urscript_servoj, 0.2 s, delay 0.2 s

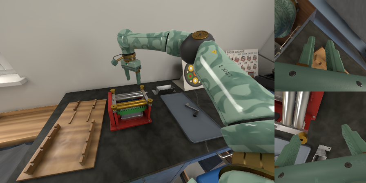R joints 127 26 -119 63 151 -115 141, 597 -264 1098, -3 -13 -99, 96 28 -7, 78. L joints 126 74 -102 122 146 -122 15, 389 342 1060, 0 1 -100, 97 26 0, 22. Torso joints 297. Base. Head -29 34. Camera 159 -43 1351, 72 -41 -57, -49 -87 0
servoj([2.2114, 0.4571, -2.0799, 1.0911, 2.6418, -2.0011, 2.4585]) # right
rq_move(73) # right
servoj([2.1998, 1.2928, -1.7823, 2.1347, 2.5405, -2.1275, 0.2692]) # left
rq_move(205) # left
set_torso([0.297])
set_base([0.000, 0.000, 0.0000])
set_head([-0.5144, 0.6002])

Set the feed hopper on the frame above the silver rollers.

servoj([2.1905, 0.5853, -2.1330, 1.0680, 2.5128, -2.0319, 2.5209]) # right
servoj([2.2032, 1.2924, -1.7820, 2.1343, 2.5445, -2.1312, 0.2717]) # left
set_torso([0.296])
set_base([0.000, 0.000, -0.0001])
set_head([-0.5128, 0.6002])
